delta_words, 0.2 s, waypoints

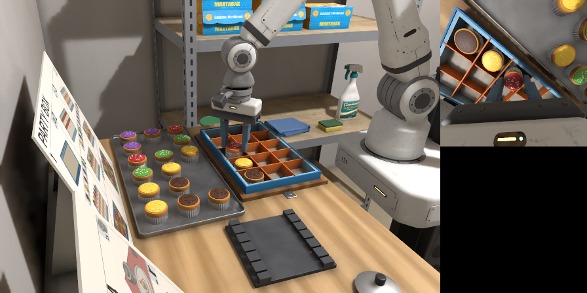R 46 418 814, 0 100 1, -92 0 39, 42. Base. Camera 1250, 1 46 89, 100 -2 0

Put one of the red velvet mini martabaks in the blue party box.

R down 2 close 1 B500500500
